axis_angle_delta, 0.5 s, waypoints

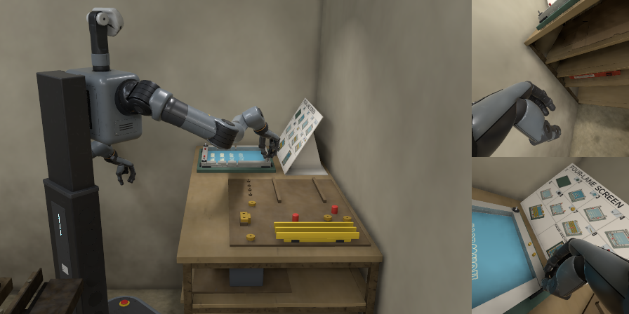R 683 -279 955, 0 0 -100, 99 -14 0, 13, tips 17 31 123, 25 59 124, 6 62 124, -14 43 56. L 290 261 788, 1 0 -100, -100 0 -1, 30, tips 17 -24 124, 26 -70 125, 6 -70 125, -13 -41 66. Base. Camera -865 -1546 1597, 69 65 -31, 69 -72 1

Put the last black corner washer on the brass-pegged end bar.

right position: 0.0 0.1 -0.1; gripper: 0.0; thumb: 0.0 0.6 -0.2; index: 0.0 -0.3 -0.1; middle: 0.0 -0.6 -0.2; ring: 0.0 0.0 0.0
left position: 0.0 0.0 0.0; gripper: 3.0; thumb: 0.0 0.0 0.0; index: 0.0 0.0 0.0; middle: 0.0 0.0 0.0; ring: 0.0 0.0 -0.1
base: 0.0 0.0 0.0
